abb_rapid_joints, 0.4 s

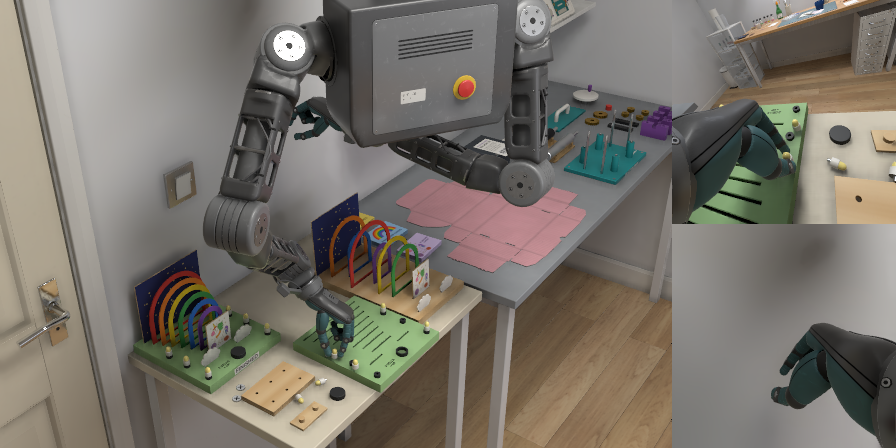R joints -20 3 -42 120 -9 -15 13, 377 131 403, 51 60 -61, 62 24 75, 11, tips 15 29 124, 15 65 126, 6 44 74, -10 40 66. L joints -40 31 -26 101 47 -68 -99, -20 188 44, -23 12 -97, 47 88 0, 3, tips 15 -33 125, 16 -59 126, 7 -43 74, -10 -40 66. Torso joints 711. Base. Camera -1454 685 1244, 82 -29 -50, -35 -94 -3
T_ROB_R: MoveAbsJ [-19.7,2.8,-42.0,120.0,-9.4,-15.2,12.6], vmax, fine, tool0;
T_ROB_R: g_MoveTo 10.8;
T_ROB_R: Set_thumb [15.0,28.7,124.5];
T_ROB_R: Set_index [15.3,65.3,125.8];
T_ROB_R: Set_middle [6.2,43.9,73.9];
T_ROB_R: Set_ring [-9.9,40.2,65.8];
T_ROB_L: MoveAbsJ [-40.5,30.5,-26.0,101.1,47.0,-67.6,-98.9], vmax, fine, tool0;
T_ROB_L: g_MoveTo 3.0;
T_ROB_L: Set_thumb [15.2,-32.9,125.3];
T_ROB_L: Set_index [15.6,-58.6,126.5];
T_ROB_L: Set_middle [6.5,-43.2,73.8];
T_ROB_L: Set_ring [-9.7,-40.4,65.8];
Set_torso [710.7];
Set_base [0.0,0.0,0.0];

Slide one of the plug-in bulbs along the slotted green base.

T_ROB_R: g_MoveTo 11.2;
T_ROB_R: Set_thumb [14.9,28.9,124.5];
T_ROB_R: Set_index [15.2,65.1,125.7];
T_ROB_R: Set_middle [6.1,43.9,74.1];
T_ROB_R: Set_ring [-9.9,40.5,65.0];
T_ROB_L: MoveAbsJ [-41.3,31.2,-25.7,103.0,47.0,-68.0,-98.0], vmax, fine, tool0;
T_ROB_L: g_MoveTo 0.0;
T_ROB_L: Set_thumb [16.1,-41.9,122.5];
T_ROB_L: Set_index [17.6,-49.6,122.5];
T_ROB_L: Set_middle [6.5,-43.2,70.8];
T_ROB_L: Set_ring [-9.7,-40.4,62.8];
Set_base [0.0,0.1,0.0];
